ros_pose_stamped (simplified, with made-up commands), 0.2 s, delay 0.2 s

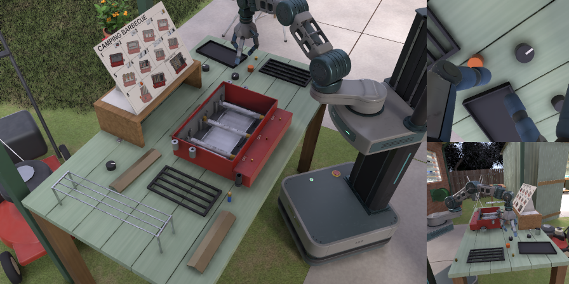R 367 -551 135, -1 1 -100, 81 -58 -1, 30, tips 0 -25 158, 124 0 139, 0 24 158, -124 0 138. Base. Camera 952 957 1167, -19 -67 -72, -96 28 -1
pose: {position: {x: 0.3666, y: -0.5512, z: 0.1349}, orientation: {x: -0.890, y: -0.457, z: 0.001, w: 0.004}}
gripper: {position: 0.0300}
thumb: {thumb_x: 0.0000, thumb_y: -0.0245, thumb_z: 0.1577}
index: {index_x: 0.1236, index_y: 0.0000, index_z: 0.1385}
middle: {middle_x: 0.0000, middle_y: 0.0244, middle_z: 0.1576}
ring: {ring_x: -0.1236, ring_y: 0.0000, ring_z: 0.1383}
base: {forward: 0.0000, left: 0.0000, turn_left: 0.000}

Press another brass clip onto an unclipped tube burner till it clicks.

pose: {position: {x: 0.2996, y: -0.6186, z: 0.1024}, orientation: {x: -0.942, y: -0.336, z: 0.001, w: 0.001}}
thumb: {thumb_x: 0.0000, thumb_y: -0.0246, thumb_z: 0.1577}
index: {index_x: 0.1231, index_y: 0.0000, index_z: 0.1387}
middle: {middle_x: 0.0000, middle_y: 0.0239, middle_z: 0.1577}
ring: {ring_x: -0.1239, ring_y: 0.0000, ring_z: 0.1381}
